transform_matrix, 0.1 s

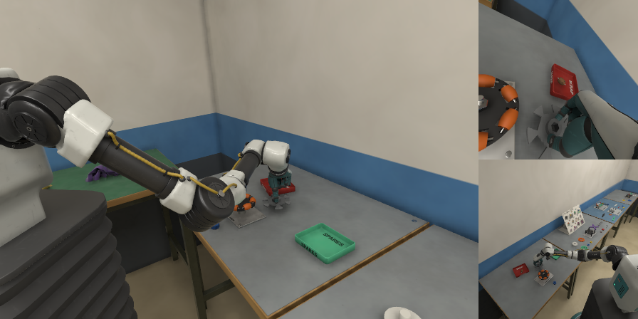R 512 -496 47, 0 0 -100, 100 9 0, 14, tips 15 26 124, 15 66 125, 7 44 64, -10 41 57, -22 42 52. Base. Camera -394 -622 526, 91 25 -34, 23 -97 -9
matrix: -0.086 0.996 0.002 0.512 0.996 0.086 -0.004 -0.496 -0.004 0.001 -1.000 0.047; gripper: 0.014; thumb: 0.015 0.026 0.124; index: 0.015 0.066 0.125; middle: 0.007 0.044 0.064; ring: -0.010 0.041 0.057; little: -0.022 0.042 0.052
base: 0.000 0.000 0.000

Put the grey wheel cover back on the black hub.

matrix: -0.087 0.996 0.000 0.504 0.996 0.087 -0.002 -0.478 -0.002 0.000 -1.000 0.086; gripper: 0.000; thumb: 0.016 0.042 0.120; index: 0.017 0.051 0.120; middle: 0.007 0.045 0.063; ring: -0.010 0.042 0.056
